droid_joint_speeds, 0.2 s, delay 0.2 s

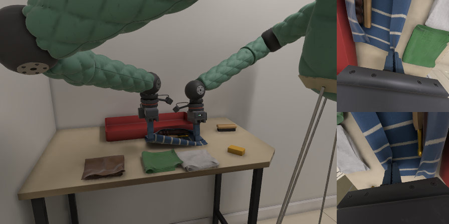R joints 71 30 -110 104 77 -63 15, 591 -13 22, -18 9 -98, 87 -46 -20, 2. L joints 63 46 -93 108 64 -74 -49, 664 182 66, 0 0 -100, -90 43 0, 3. Torso joints 864. Base. Camera -55 697 417, 73 -62 -28, -65 -76 0

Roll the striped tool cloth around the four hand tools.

[0.04, -0.01, -0.01, 0.08, -0.10, -0.05, 0.12, 1.00, 0.00, 0.00, 0.00, 0.00, 0.00, 0.00, 0.00, 0.95, 0.000, 0.000, 0.000, 0.00]
